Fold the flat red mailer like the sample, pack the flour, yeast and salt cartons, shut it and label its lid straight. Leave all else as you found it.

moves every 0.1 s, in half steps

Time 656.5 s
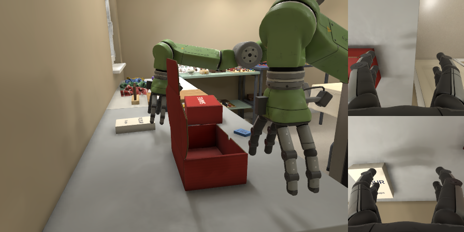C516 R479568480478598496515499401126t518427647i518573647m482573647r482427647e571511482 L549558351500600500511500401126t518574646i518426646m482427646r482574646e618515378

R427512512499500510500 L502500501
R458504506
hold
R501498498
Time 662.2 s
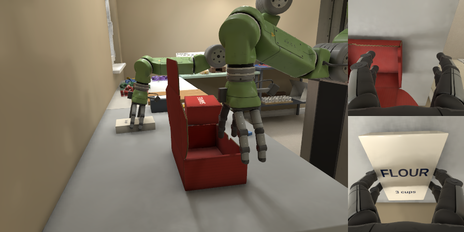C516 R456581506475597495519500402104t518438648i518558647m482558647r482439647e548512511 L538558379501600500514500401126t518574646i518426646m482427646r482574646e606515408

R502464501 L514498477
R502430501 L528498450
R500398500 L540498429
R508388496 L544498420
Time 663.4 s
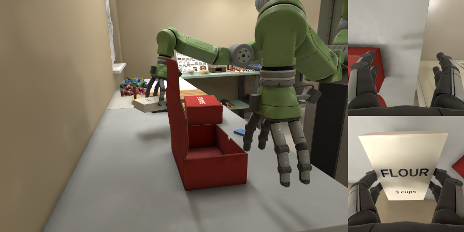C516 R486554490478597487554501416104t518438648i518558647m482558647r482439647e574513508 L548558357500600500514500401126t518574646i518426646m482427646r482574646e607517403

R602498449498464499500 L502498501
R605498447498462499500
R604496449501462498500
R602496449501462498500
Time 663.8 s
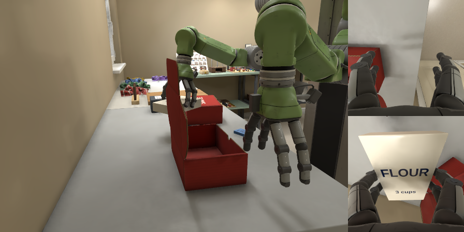C516 R507554479482597481574501433104t518438648i518558647m482558647r482439647e590516508 L548558357500600500514500401126t518574646i518426646m482427646r482574646e607517403

R596498442499462497500
R583498432499460497500e535512503
R551498413498460499500e497516489
R520500397498462499500e465510472 Le498502499
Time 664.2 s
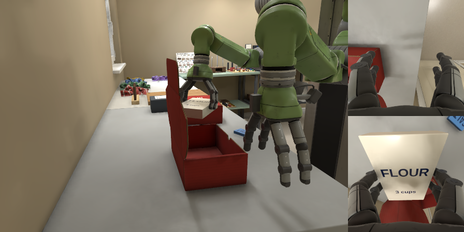C516 R523555465488597477590501456104t518438648i518558647m482558647r482439647e598518508 L548558357500600500514500401126t518574646i518426646m482427646r482574646e606517403

R500498387499462497500
R497498386500462500500
R497496386498462499500
R498496386497464501500
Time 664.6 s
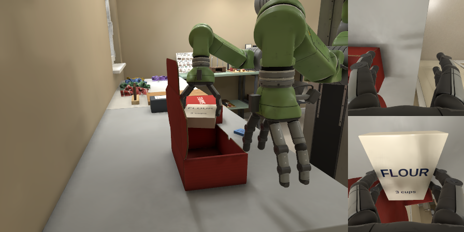C516 R522555441496597475598500482104t518438648i518558647m482558647r482439647e586517498 L548558357500600500514500401126t518574646i518426646m482427646r482574646e606517403

R498496386497464501500
R497498390497464501500
R495496402497468501500
R496496421497474501500
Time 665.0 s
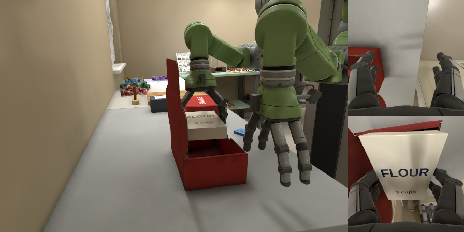C516 R521556418502597475600500507104t518438648i518558647m482558647r482439647e576512484 L548558357500600500514500401126t518574646i518426646m482427646r482574646e607517403

R500494454497484501500
hold
hold
hold
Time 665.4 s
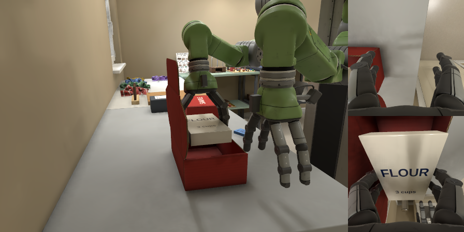C516 R521556412503597475599500514104t518438648i518558647m482558647r482439647e573511480 L548558357500600500514500401126t518574646i518426646m482427646r482574646e607517403

hold
hold
R500498500
R499498502 L501498503
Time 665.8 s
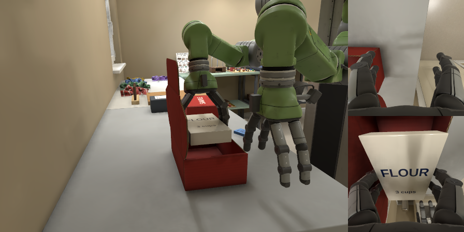C516 R521556412503597474599500514104t518438648i518558647m482558647r482439647e573511480 L548558357500600500514500401126t518574646i518426646m482427646r482574646e606517403

hold
hold
hold
R501524504 L501498503
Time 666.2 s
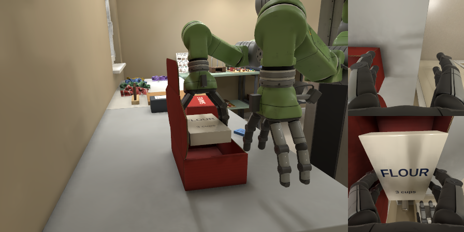C516 R521556412503597474599500514104t518438648i518558647m482558647r482439647e573511480 L548558357500600500514500401126t518574646i518426646m482427646r482574646e607517403

R500552506
R500570506
R501570504
R503566505e503516503
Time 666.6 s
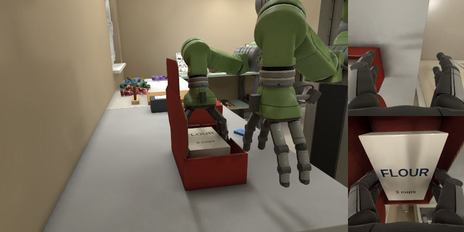C516 R520569412504597475599500514104t518438648i518558647m482558647r482439647e574516481 L548558357500600500514500401126t518574646i518426646m482427646r482574646e606517403

R503554503
R501540503
R501532503t500506501i500488501m500488501r500516502
R501516503t500502501i500496501m500496501r500505501
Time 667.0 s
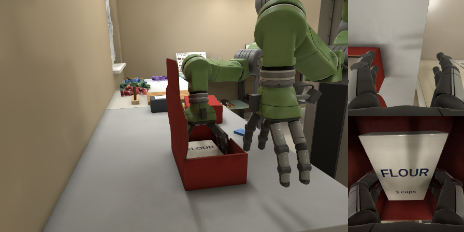C516 R520580413504597474599500514104t518438648i518558647m482558647r482439647e574519482 L548558357500600500514500401126t518574646i518426646m482427646r482574646e607517403

Rt500499500i500501500m500501500r500499500
Rt500499500i500501500m500501500r500499500
Rt500498500i500501500m500501500r500498500
Rt500498500i500502500m500502500r500498500
Rt500498500m500502500r500498500
hold
Ri500502500m500502500
Rt500501500i500502500m500502500
Rt500501499i500502499
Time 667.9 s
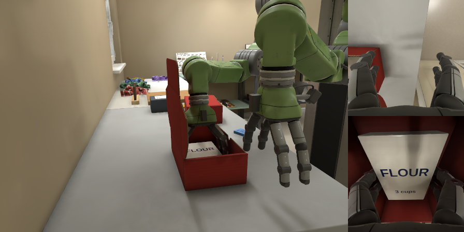C516 R520580413503597474599500514113t518435647i518564647m482564647r482434646e575519482 L548558357500600500514500401126t518574646i518426646m482427646r482574646e606517403

Rm500502499
Ri500502499
Ri500501500
hold
hold
R501498503
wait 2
R501470503
R501440503
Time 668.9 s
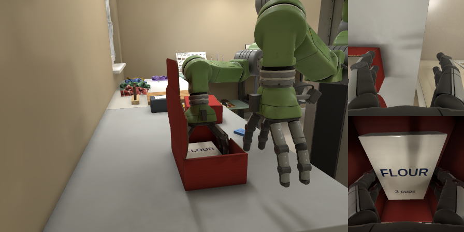C516 R521579413503597474599500514115t518435647i518565646m482565646r482434646e575518482 L548558357500600500514500401126t518574646i518426646m482427646r482574646e606517403

R502414501
R509410497t500503500i500497500m500496500r500503500
R530426478t500509500i500491500m500491500r500509500
R553452458t500512500i500488500m500487500r500513500
